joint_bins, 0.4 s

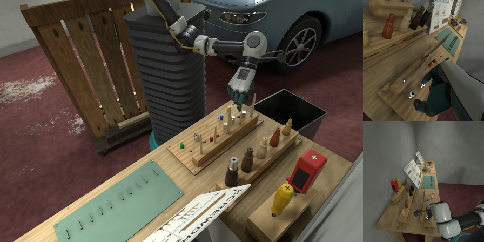R joints 25 -8 71 -45 -97 95, 491 -275 70, 5 -1 -100, -10 -99 0, 24, tips 15 20 124, 15 74 126, 7 44 74, -10 40 66, -21 39 60. Torso joints 432. Base. Camera 654 -923 598, -43 60 -68, 85 51 -9

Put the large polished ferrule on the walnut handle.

128 128 124 129 130 127 57 128 130 128 128 125 128 128 128 128 128 128 128 128 128 128 128 128 128 128
